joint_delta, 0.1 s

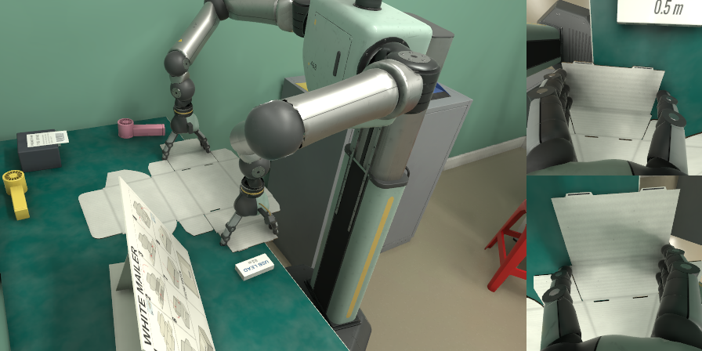R joints 79 58 -110 108 -67 -12 -54, 415 -329 820, -6 -2 -100, -98 -20 6, 126, tips 0 -75 145, 23 74 147, 0 74 147, -23 74 147. L joints 88 22 -128 122 -55 -18 14, 326 105 818, -4 -2 -100, 98 18 -5, 126, tips 0 75 145, 23 -74 147, 0 -74 147, -23 -74 147. Torso joints 792. Base. Camera 667 911 1622, -34 -75 -57, -94 33 12

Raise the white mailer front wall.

R500498499499494505500490t500506503i500500500m500500500r500500500 L496506500494500515496490t500492503 B500500500
